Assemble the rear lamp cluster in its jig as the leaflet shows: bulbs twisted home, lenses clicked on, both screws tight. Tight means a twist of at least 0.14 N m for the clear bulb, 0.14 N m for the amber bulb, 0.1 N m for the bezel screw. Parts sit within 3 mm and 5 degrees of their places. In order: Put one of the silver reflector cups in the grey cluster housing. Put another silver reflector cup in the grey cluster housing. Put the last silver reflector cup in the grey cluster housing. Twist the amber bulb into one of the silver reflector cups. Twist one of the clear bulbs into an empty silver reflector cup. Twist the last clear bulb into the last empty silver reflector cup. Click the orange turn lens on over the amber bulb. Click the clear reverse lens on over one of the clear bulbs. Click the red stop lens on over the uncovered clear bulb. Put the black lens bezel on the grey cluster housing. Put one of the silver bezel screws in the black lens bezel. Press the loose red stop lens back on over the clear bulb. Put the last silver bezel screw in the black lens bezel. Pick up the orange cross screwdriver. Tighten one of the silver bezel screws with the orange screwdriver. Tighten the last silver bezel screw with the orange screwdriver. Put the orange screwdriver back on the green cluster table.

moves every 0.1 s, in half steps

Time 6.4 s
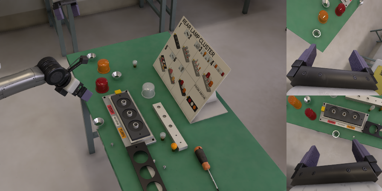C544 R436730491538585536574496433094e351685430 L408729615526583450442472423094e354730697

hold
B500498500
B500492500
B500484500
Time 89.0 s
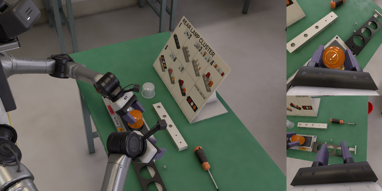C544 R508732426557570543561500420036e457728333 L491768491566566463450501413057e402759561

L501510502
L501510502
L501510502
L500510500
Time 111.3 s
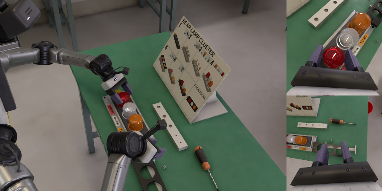C544 R508732426557570543561500420036e457728333 L477774525558570458441500419066e378756580

hold
hold
hold
R498514505494490502505 L500480500e505484507
R495532510487476505514 L499456503
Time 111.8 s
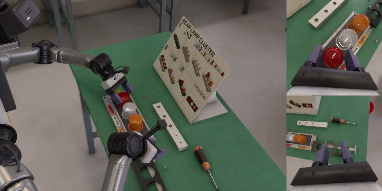C544 R507734426554571544564498424036e457728333 L477771525558570458441500419066e379755581

R492550518477462507500 L489434517500492500500
R490560523469452508523 L477428535500484500500
R487566522467448508500 L461432554500476500500
R487566522468446510520 L453442567500470500500
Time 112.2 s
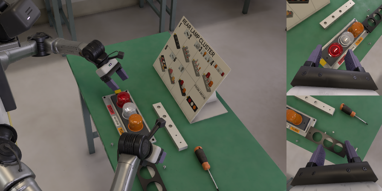C544 R505747430535584543587489452061e460732337 L471757533563570466453500412066e375748586

R488564520468446510500 L448450571500466500500
R490562519466446511511 L449454573500466500500
R489562517465448509500 L447456574500464500500
R489562517467448508510 L445456575500464500500
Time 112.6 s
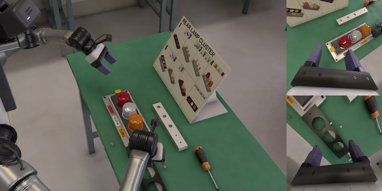C544 R503760434514595530599489492081e466736346 L460747549570569484477500403066e361741593

R489564517468446510500 L445458575500464500500
R491562516468448510506 L445458575500464500500
R493550516473456508500 L447456574500464500500
R495540510479468506500 L447456574500466500500
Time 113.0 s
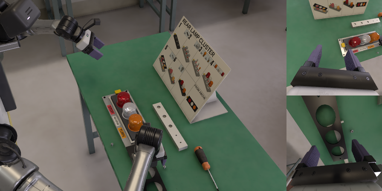C544 R501772438499599511596497528092e471740357 L448738564572569503503500400066e347733597

R496526506486478503500 L453464563500472500500
R497516503492488501500 L463474549498478501500
R500510500496494500500 L475482531500484500500
R502508499 L486488518500490500500
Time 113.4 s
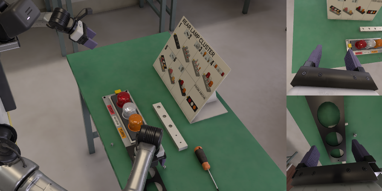C544 R501776438498600505593500536092e473741361 L441733574571569513518500402066e337727598

R500506500 L495494508
hold
R501502502
L500500500
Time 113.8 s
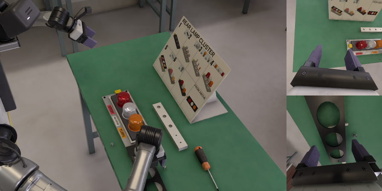C544 R501776438498600505593500536092e472741361 L441732574571569513519500402066e336726598

hold
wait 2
R499508498
R499516498
R498526501
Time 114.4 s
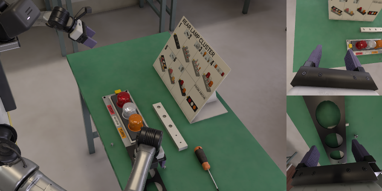C544 R501779438498600505593500536092e472742360 L441732574571569513519500402066e336726598

R499532503500502500497
R499532503
R498528501
R498522501
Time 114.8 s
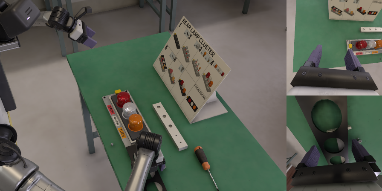C544 R501785439498600505594500535089e471744361 L441732574571569513519500402066e336726598

R500516500
R500510500
R500506500
R500504500
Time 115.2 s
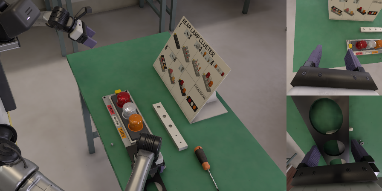C544 R501787439498600505594500535089e471745361 L441732574571569513519500402066e336726598

hold
hold
R500500500502500499491
hold
hold
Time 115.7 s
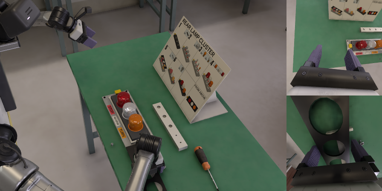C544 R501787439498600506594499535089e471746360 L441732574571569513519500402066e336726598

hold
hold
hold
R500500500500500500490
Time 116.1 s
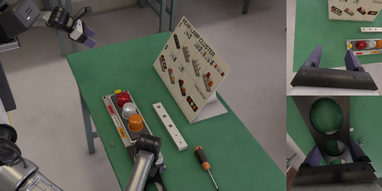C544 R501787439498600506594499535080e471746360 L441732574571569513519500402066e336726598

R500500500500500500490
R500500500500500500490
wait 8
R500480500
R499456503
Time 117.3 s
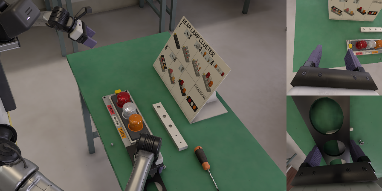C544 R500786439498600506594500535079e471745360 L441732574571569513519500402066e336726598

R499428509
R495418521498500501500
R488430552498498501500
R481454578498498501500
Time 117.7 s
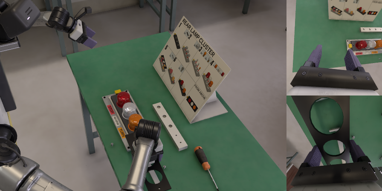C544 R499771444498600505594500535079e475740365 L441732574571569513519500402066e336726598

R475478595498498501500e532488582
R473490598497498499500e530480583
R475496597 Le498492501
R475496597499498498500
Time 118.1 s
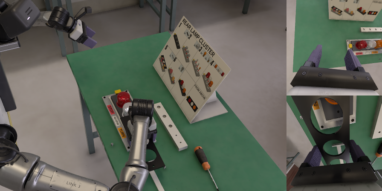C544 R494768464499600503593500537079e481738384 L441732574571569513519500402066e336726598

R473498598497498499500e516480590
R473500598e512474592
R475496597
R475498595499498498500
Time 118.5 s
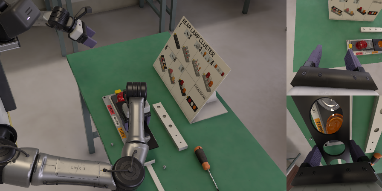C544 R488768485499600502593500537079e483735404 L441732574571569514519500402066e336725598

R473498598
R475498595497498499500
R479498579
R484498560
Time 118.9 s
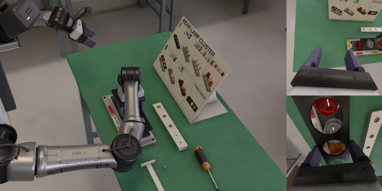C544 R483767504499600500592501539079e480733423 L441732575571569514519500402066e336726598

R491498538
R495500521
R497502510
R499504503
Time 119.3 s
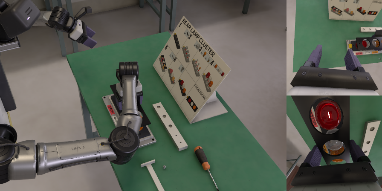C544 R482767510500600500592500539079e478732429 L441732574571569513519500402066e336725598

R500506500
hold
R500502500
hold
hold
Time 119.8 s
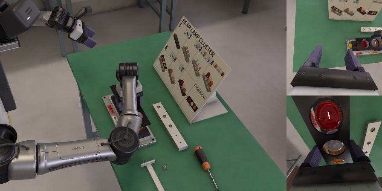C544 R482768510500600500592500539079e478733429 L441732574571569513519500402066e336725598

R500500500
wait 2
R500502500
R500506500499500498500
R500510500
R500512500
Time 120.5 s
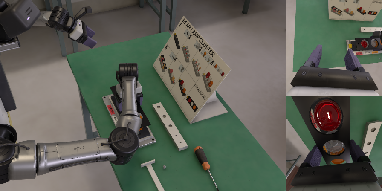C544 R482770510500600500592500539079e478733429 L441732574571569513519500402066e336725598

R500512500
R500510500
R500510500
R502510499
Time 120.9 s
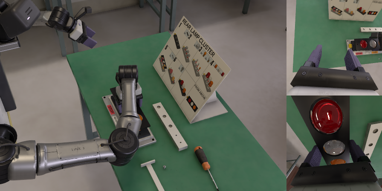C544 R481772510500600500592500539079e478734429 L441732574571569513519500402066e336725598

R502510499
R500510500
R500512500
R500512500
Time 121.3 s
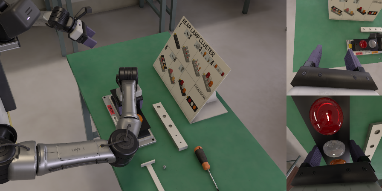C544 R482775510501600500592500539079e477736429 L441732574571569513519500402066e336725598

R500510500
R500510500
R500510500
R500512500
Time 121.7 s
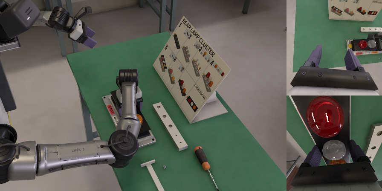C544 R482777510500600500592500539079e477737429 L441732574571569513519500402066e336725598

R500510500
R500510500
R500510500
R500512500
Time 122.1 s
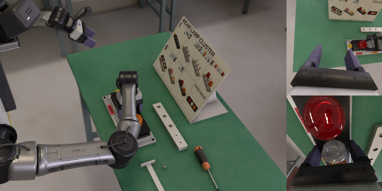C544 R482779510500600500592500539079e477738428 L441732574571569513519500402066e336725598

R500512500
R500510500
R500510500
R500510500
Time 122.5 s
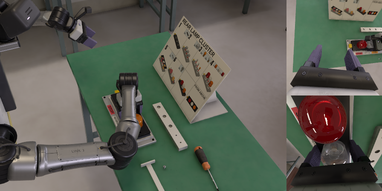C544 R482782510500600500592500539079e477739428 L441732574571569513519500402066e336725598

R500508500
R500504500
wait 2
R500502500498500501514
R500502500498500501513
hold
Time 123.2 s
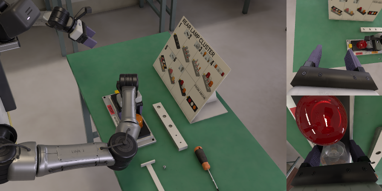C544 R482783510500600501592500539079e476739428 L441732574571569513519500402066e336725598

hold
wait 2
R500500500
hold
hold
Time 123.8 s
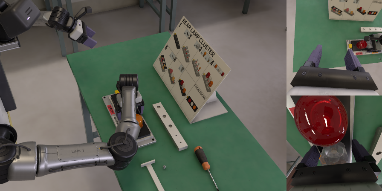C544 R482783510500600500592500539092e476739429 L441732574571569513519500402066e336725598

R500478500
R501454497500500500496
R511430483
R521426464500502500487
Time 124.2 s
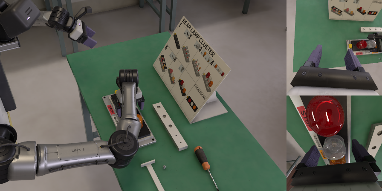C544 R482775509500600500592500539092e478735427 L441732575571569513519500402066e336725598

R536444437500504500500
R545470416500506500478e521494426
R551490405498506501500
R551498405498504501487
